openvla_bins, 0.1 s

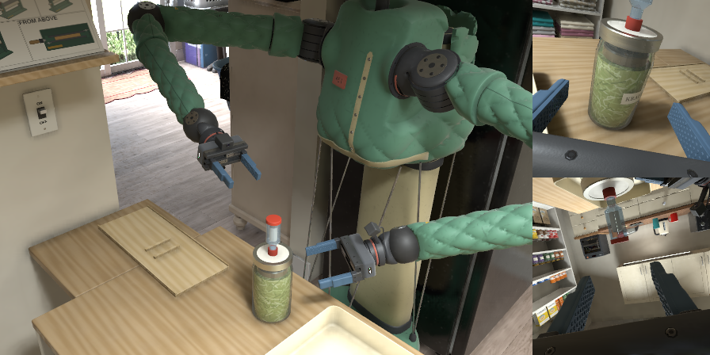R -53 1 1187, 53 63 -57, 83 -26 50, 62. L 117 205 1200, -97 23 -6, -17 -48 86, 110. Base. Camera 874, 2 -88 -48

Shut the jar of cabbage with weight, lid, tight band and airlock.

done
